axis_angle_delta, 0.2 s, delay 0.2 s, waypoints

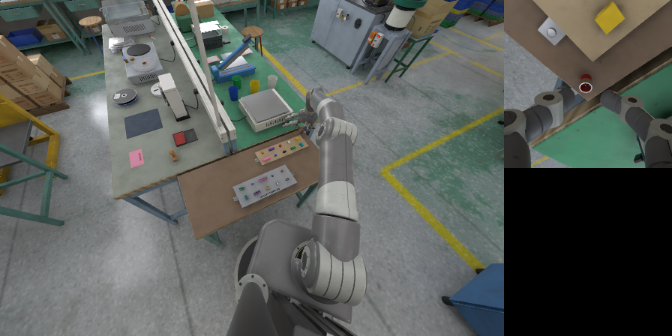R 858 133 50, 19 0 -98, -1 100 0, 27, tips 0 -27 176, 30 125 157, 0 24 178, -30 124 157. Base. Head 20 60. Camera 2 180 884, 47 17 -87, 34 -94 0

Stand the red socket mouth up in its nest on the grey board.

position: 0.0 -0.2 -2.3; gripper: 1.2; thumb: 0.0 0.8 0.0; index: 0.0 0.0 0.0; middle: 0.0 -0.8 0.0; ring: 0.0 0.0 0.0
base: 0.0 0.0 0.1
head: -0.3 -0.1
